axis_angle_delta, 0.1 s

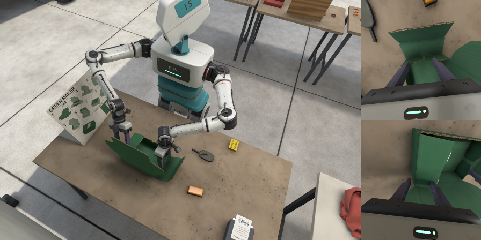R 558 -86 106, 40 29 -87, 0 95 32, 66. L 496 148 87, 1 0 -100, 100 0 1, 80. Base. Camera 981 451 1220, -55 -25 -80, -47 88 4

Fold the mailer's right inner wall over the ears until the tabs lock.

right position: 0.2 1.2 -1.3; rotation: 0.33 -0.92 -0.22 4.5
left position: 0.2 0.2 -0.9; rotation: 0.70 0.71 -0.03 0.4; gripper: 8.0
base: 0.0 0.0 0.0
